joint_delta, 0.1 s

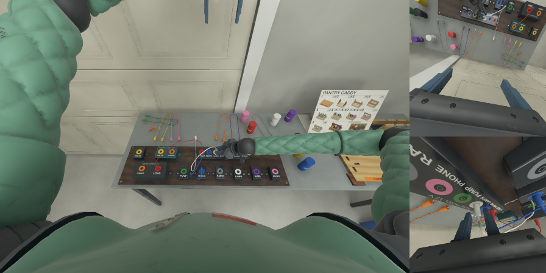R joints 61 53 -106 123 27 -29 33, 560 -83 79, 31 61 -73, -89 45 0, 27. L joints 102 16 -82 79 -81 103 -115, 841 -70 635, 0 0 -100, 0 100 0, 110. Torso joints 868. Base. Head 0 54. Camera 139 -4 817, 58 0 -82, 0 -100 0

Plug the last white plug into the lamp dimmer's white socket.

R582499446510649504362500 L500500500500500500500500 T499 B500500500 E500500
